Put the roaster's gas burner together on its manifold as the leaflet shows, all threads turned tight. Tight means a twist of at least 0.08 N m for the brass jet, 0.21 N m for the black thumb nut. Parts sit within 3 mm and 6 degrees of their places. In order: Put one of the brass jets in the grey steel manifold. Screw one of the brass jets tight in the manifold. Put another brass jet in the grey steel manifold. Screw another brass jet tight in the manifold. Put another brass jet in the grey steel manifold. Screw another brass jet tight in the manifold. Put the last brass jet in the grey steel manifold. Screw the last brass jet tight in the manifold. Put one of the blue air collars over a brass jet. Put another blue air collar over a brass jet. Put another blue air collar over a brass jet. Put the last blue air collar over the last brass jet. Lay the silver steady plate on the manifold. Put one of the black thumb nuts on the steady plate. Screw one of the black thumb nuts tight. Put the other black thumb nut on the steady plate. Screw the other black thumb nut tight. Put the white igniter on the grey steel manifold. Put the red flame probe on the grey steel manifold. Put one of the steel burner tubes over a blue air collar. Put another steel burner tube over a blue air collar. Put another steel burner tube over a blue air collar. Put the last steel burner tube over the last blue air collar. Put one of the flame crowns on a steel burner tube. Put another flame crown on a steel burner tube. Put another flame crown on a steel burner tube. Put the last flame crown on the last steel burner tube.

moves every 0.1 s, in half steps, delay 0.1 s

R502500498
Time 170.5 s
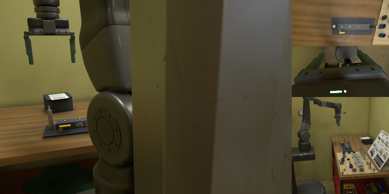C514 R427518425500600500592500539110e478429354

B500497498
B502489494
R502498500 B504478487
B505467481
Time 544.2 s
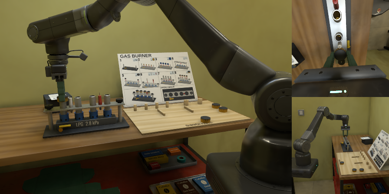C514 R423554447499600500531500405038e499466401

hold
hold
hold
hold
hold
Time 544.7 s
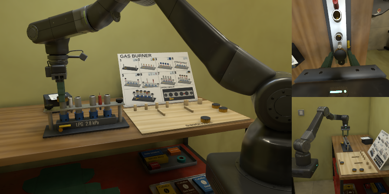C514 R423554447500600500531500405049e499467401

hold
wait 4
R507482500
R517466504
R537464512
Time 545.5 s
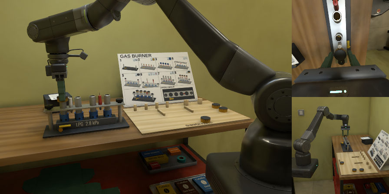C514 R424552447500600500531500405049e499466401

R559472519500500500503
R580482527
R593490533
R600496533
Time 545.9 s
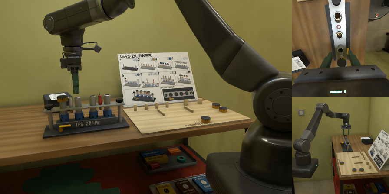C514 R438547452499600500531500405052e508457402

R602500529
R603502525
R603506520
R604508516
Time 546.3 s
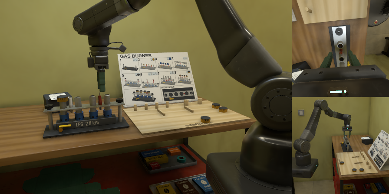C514 R460547459499600500531500405052e521448404

R606510513
R606512508
R604512507
R604514504
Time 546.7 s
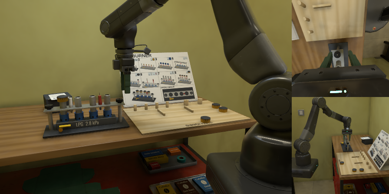C514 R486551462499600500531500405052e536440403

R605514503
R605514503
R605516503
R604518500
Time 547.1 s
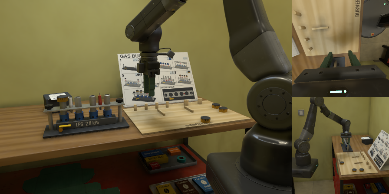C514 R506554463499600500531500405052e544437402

R605516498
R605516498
R604518497
R603518499
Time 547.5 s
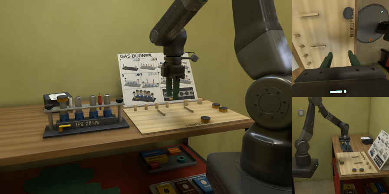C514 R528558463499600500531500405052e553434402

R603518499
R596522497
R587528498
R571536500
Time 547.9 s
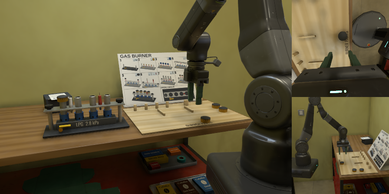C514 R550563462499600500531500405052e561433403

R554540501
R532538499
R513530499
R503516499
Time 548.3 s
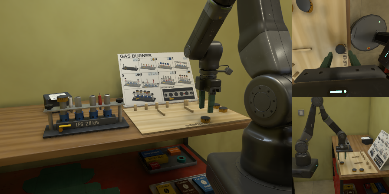C514 R560571462499600500531500405052e562435410

hold
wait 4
R499500497
hold
hold
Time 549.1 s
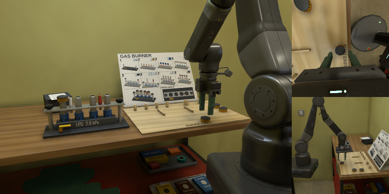C514 R560572462500600500531500405052e562436412

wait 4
R500518500
R499538502
R499540502
R500532500
